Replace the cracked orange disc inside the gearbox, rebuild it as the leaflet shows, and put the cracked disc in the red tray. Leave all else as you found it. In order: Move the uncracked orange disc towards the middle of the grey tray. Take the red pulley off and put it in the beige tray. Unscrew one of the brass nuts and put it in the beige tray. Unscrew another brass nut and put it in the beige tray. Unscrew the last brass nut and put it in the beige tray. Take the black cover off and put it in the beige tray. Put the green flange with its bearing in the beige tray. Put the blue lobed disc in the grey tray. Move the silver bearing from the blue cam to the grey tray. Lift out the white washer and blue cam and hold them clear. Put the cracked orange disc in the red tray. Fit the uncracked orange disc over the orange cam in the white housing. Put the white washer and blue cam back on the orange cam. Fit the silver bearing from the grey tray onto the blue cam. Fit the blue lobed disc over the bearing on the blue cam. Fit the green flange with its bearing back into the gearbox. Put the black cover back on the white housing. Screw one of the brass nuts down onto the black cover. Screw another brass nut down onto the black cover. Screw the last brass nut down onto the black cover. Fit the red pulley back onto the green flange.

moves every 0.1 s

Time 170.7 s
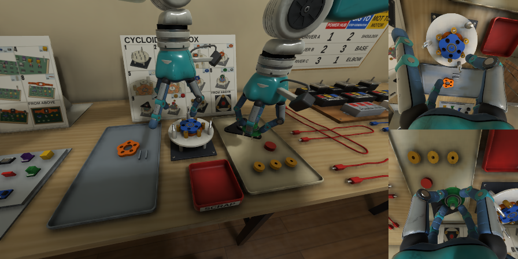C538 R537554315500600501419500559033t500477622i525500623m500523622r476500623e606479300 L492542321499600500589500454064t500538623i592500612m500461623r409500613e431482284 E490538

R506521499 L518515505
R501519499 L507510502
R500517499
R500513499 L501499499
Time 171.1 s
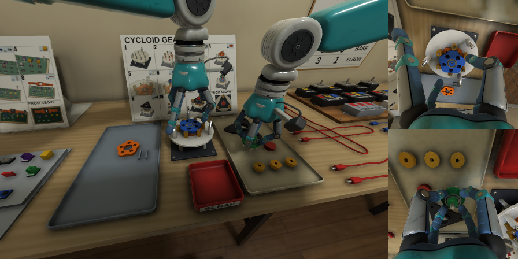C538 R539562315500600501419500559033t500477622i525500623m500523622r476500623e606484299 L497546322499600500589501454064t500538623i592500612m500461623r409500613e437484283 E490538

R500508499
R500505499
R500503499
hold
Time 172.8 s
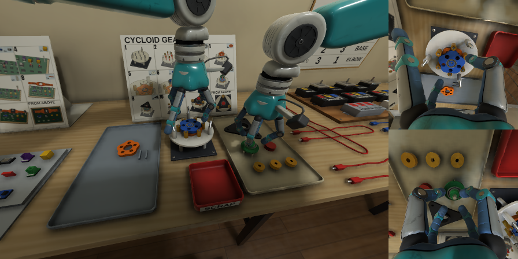C538 R539559315500600501419499559033t500475621i522500620m500521620r478500620e607483299 L497546322500600500589500454063t500538623i592500612m500462623r404500609e437484283 E490538

R504466502t500496502i507500502m500508502r494500502e505477500
R510467505t500491503
R516471509
R522475514
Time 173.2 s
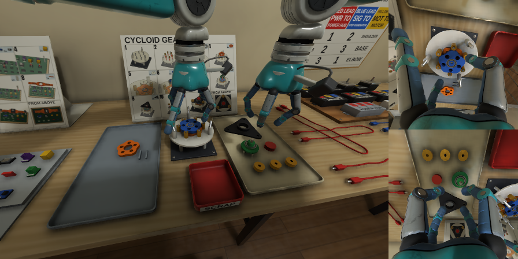C538 R543547317500600501419499559047t500469623i530500623m500529623r471500623e611474297 L497546322500600500589500454063t500538623i592500612m500462623r404500609e437484283 E490538

R524480515r497500500
R521484514
R514489509
hold
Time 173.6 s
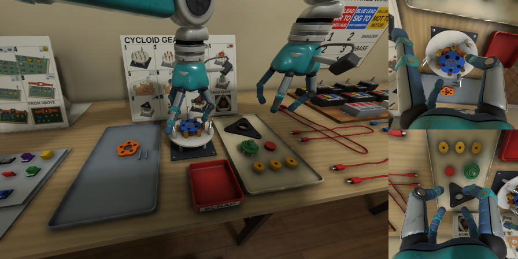C538 R552540323500600500419499559050t500468623i532500623m500532623r468500623e617469294 L497546322500600500589500454063t500538623i592500612m500462623r404500609e437484283 E490538

R501498500
hold
hold
L498507502500499500500
L496514504
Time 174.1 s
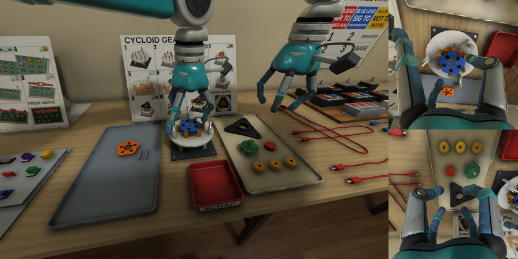C538 R552540324500600500419500559050t500468623i532500623m500532623r468500623e617469294 L497547323500600500589500454063t500538623i592500612m500462623r404500609e437485283 E490538

L497515502
L499513500
L500510499
L500506499
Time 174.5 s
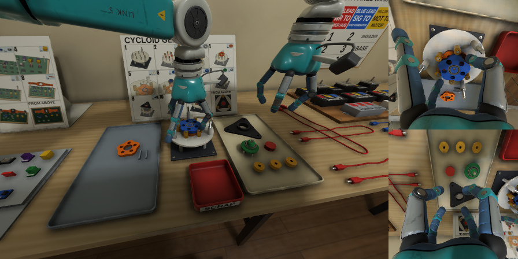C538 R552540324500600500419500559050t500468623i532500623m500532623r468500623e617469294 L496554324500600500589500455063t500538623i592500612m500462623r404500609e438488283 E490538

L500503499
hold
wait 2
Lt500495500m500505500
hold
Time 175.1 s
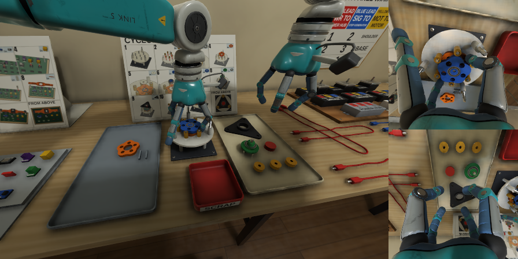C538 R552540324500600500419500559050t500468623i532500623m500532623r468500623e617469294 L496555324500600500589500455061t500537623i592500612m500463623r404500609e438489282 E490538

Lm500505500
Lm500502500
Lt500492498i503500497m500512497r501500501
Lt500483494i501500499m500524491r503500503
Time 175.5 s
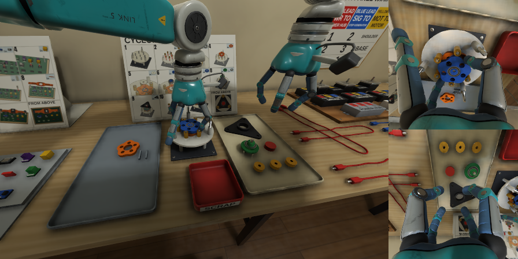C538 R552540324500600500419500559050t500468623i532500623m500532623r468500623e617469294 L496555324500600500589500455055t500534623i592500612m500466623r404500609e438489282 E490538

Lt500476491i498500502m500533485r506500505
Li496500503r507500505
L500496500t500477491i496500503r506500504
L500493500i496500503r505500504
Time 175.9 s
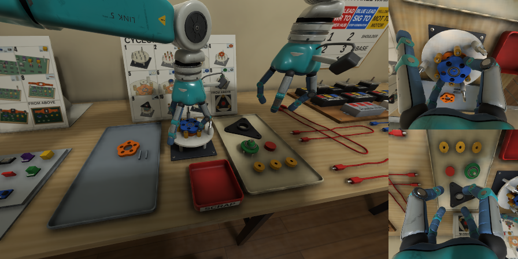C538 R552540324500600500419500559050t500468623i532500623m500532623r468500623e617469294 L496555324500600500589500455052t500532622i588500615m500467622r411500615e438489282 E490538

L500490499i496500502r506500504
L500488499
L500487499
L500485499i495500503r504500502
